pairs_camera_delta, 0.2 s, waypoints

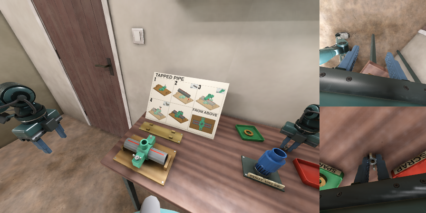R 614 197 556, 1 83 56, 64 43 -64, 17. L -400 137 440, 0 82 57, 9 -57 82, 60. Base. Camera 503, 0 -82 -58

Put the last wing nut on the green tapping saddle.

R: position x=-55 y=-28 z=-18 rotation rx=+0.1 ry=-10.1 rz=-6.9 grip=-17 | L: position x=+0 y=+0 z=+0 | base forward=+0 left=+0 turn_left=+0.0
